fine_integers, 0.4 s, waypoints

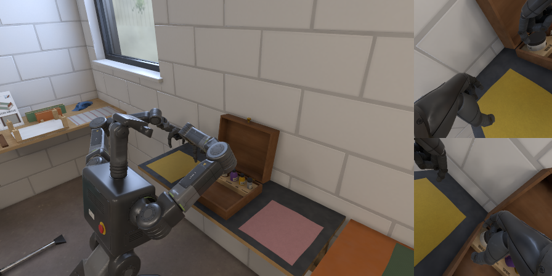R 549 79 128, 1 0 -100, 98 20 0, 44, tips 15 6 125, 15 87 125, 6 44 74, -10 40 66, -21 39 59. L 550 288 128, 0 0 -100, -98 21 0, 44, tips 15 -6 125, 15 -87 126, 6 -44 74, -10 -41 66, -22 -39 59. Base. Camera -249 -839 861, 60 65 -46, 72 -69 -3
54851,7940,12788,19859,24291,47,4378,1523,645,12455,1543,8662,12523,598,4382,7414,-988,4005,6591,-2101,3943,5936,54986,28783,12828,19724,-24442,34,4417,1497,-619,12468,1543,-8707,12589,644,-4366,7432,-1014,-4054,6562,-2153,-3888,5906,0,0,0

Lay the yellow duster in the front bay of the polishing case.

54910,7988,12753,19866,24273,27,4391,1520,655,12456,1546,8681,12523,599,4384,7424,-995,4002,6598,-2140,3943,5872,55014,28856,12769,19713,-24449,35,4416,1494,-630,12469,1546,-8727,12588,645,-4367,7443,-1019,-4059,6514,-2121,-3890,5904,-2358,7842,3
